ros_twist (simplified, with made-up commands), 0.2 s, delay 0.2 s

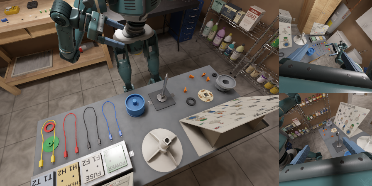R 318 -166 384, 23 86 -46, 96 -28 -5, 110. L 280 112 599, 52 -76 -38, -64 -65 42, 110. Base. Camera 793 -253 676, -53 17 -83, 35 94 -3

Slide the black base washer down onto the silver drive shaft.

right_twist: {linear: {x: 0.000, y: 0.000, z: 0.000}, angular: {x: 0.00, y: 0.00, z: 0.00}}
right_gripper: {position: 0.110}
left_twist: {linear: {x: 0.168, y: 0.048, z: -0.161}, angular: {x: 0.21, y: -0.07, z: -0.19}}
left_gripper: {position: 0.101}
cmd_vel: {linear: {x: 0.000, y: 0.000}, angular: {z: 0.00}}
